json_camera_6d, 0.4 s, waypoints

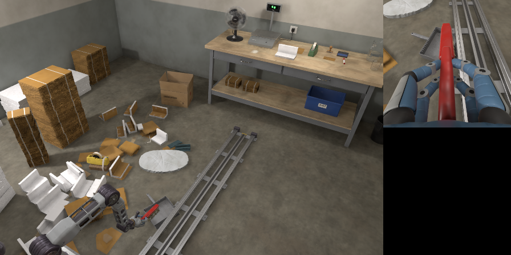R -377 719 2240, 39 13 91, 86 30 -41, 15, tips 17 -16 146, 18 15 146, -18 4 145, -18 -5 146. Base. Camera 2169, 0 -79 -61
{"arm": {"position": [-0.377, 0.719, 2.240], "rotation": [0.332, -0.943, -0.003, 0.861, 0.304, -0.409], "gripper": 0.015, "thumb": [0.017, -0.016, 0.146], "index": [0.018, 0.015, 0.146], "middle": [-0.018, 0.004, 0.145], "ring": [-0.018, -0.005, 0.146]}, "base": [0.000, 0.000, 0.000]}

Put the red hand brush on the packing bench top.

{"arm": {"position": [-0.366, 0.589, 2.167], "rotation": [0.291, -0.956, -0.036, 0.850, 0.276, -0.449], "gripper": 0.000, "thumb": [0.018, 0.014, 0.130], "index": [0.023, -0.027, 0.118], "middle": [-0.018, -0.033, 0.115], "ring": [-0.018, 0.032, 0.116]}, "base": [0.000, 0.000, 0.000]}
